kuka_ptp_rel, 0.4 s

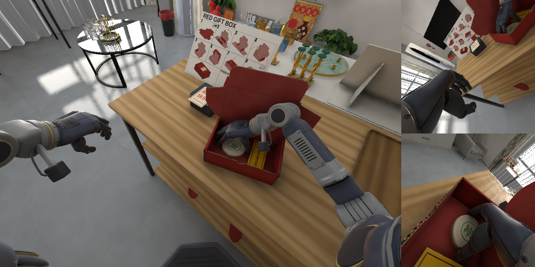R joints 53 45 -72 90 68 -74 -41, 485 -145 17, 0 0 -100, 42 91 0, 96, tips 15 -12 123, 21 103 125, 4 106 125, -13 103 121, -27 97 106. L joints 89 62 -72 128 69 -74 -9, 412 265 182, 24 9 -97, -81 57 -15, 32, tips 15 -23 124, 21 -70 125, 4 -71 125, -13 -71 122, -28 -73 110. Torso joints 540. Base. Head -3 52. Camera 108 -3 594, 61 -3 -79, -5 -100 0

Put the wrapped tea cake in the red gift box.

R: PTP_REL {A1 -0.17, A2 0.66, A3 0.54, A4 0.68, A5 0.37, A6 -0.76, A7 0.80}
R: SET_thumb({thumb_x 1.0, thumb_y 0.4, thumb_z 0.1})
R: SET_middle({middle_x 0.0, middle_y -2.0, middle_z 0.0})
R: SET_little({little_x -0.3, little_y 1.3, little_z -0.3})
L: PTP_REL {A1 0.05, A2 -0.02, A3 -0.01, A4 0.03, A5 0.01, A6 0.00, A7 -0.02}
L: GRIP(31.7)
